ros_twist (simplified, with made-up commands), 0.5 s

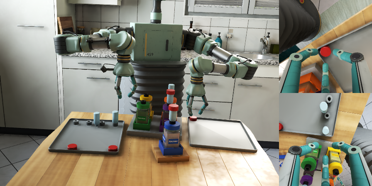R 380 -227 161, 0 0 -100, -82 57 0, 41, tips 0 -29 146, 25 14 146, -25 14 146. L 339 140 51, 0 0 -100, 26 97 0, 47, tips 0 31 146, 27 -16 147, -27 -16 147. Base. Camera 1587 -380 525, -94 18 -28, 18 98 4

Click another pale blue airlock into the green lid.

right_twist: {linear: {x: -0.004, y: -0.168, z: -0.089}, angular: {x: 0.00, y: 0.00, z: -0.26}}
right_gripper: {position: 0.042}
right_thumb: {thumb_x: 0.000, thumb_y: 0.000, thumb_z: 0.000}
right_index: {index_x: 0.000, index_y: 0.000, index_z: 0.000}
right_middle: {middle_x: 0.000, middle_y: 0.000, middle_z: 0.000}
left_twist: {linear: {x: 0.000, y: -0.001, z: 0.000}, angular: {x: 0.00, y: 0.00, z: 0.00}}
left_gripper: {position: 0.047}
left_thumb: {thumb_x: 0.000, thumb_y: 0.000, thumb_z: 0.000}
left_index: {index_x: 0.000, index_y: 0.000, index_z: 0.000}
left_middle: {middle_x: 0.000, middle_y: 0.000, middle_z: 0.000}
cmd_vel: {linear: {x: 0.000, y: 0.000}, angular: {z: 0.000}}
